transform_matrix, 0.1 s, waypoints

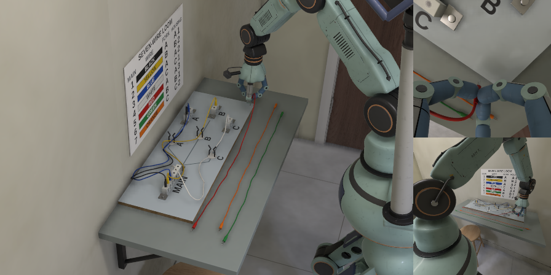R 438 -278 61, -1 0 -100, 14 -99 0, 2, tips 0 -13 133, 4 1 130, -7 6 132. Base. Camera -15 1445 1254, 26 -75 -61, -94 -35 2
matrix: 0.990 0.139 -0.007 0.438 0.139 -0.990 0.002 -0.278 -0.007 -0.003 -1.000 0.061; gripper: 0.002; thumb: 0.000 -0.013 0.133; index: 0.004 0.001 0.130; middle: -0.007 0.006 0.132
base: 0.000 0.000 0.000

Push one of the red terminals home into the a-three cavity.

matrix: 0.990 0.139 -0.009 0.438 0.139 -0.990 0.003 -0.280 -0.009 -0.004 -1.000 0.060; gripper: 0.000; thumb: 0.000 -0.008 0.129; index: 0.001 0.000 0.128; middle: -0.003 -0.002 0.127
base: 0.000 0.000 0.001
